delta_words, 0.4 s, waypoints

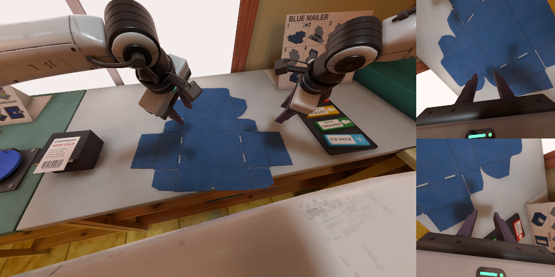R 256 332 352, 10 92 39, 43 -39 82, 48. L -76 308 324, 9 91 39, -43 39 -81, 48. Base. Head -14 54. Camera 429, 0 81 59, 100 0 0

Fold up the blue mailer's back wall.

R left 64 down 18 away 46 tipaway 10 ccw 24 tipright 7 close 24 L left 28 down 28 away 59 tipaway 10 ccw 24 tipright 7 close 27 B500500501 E499500
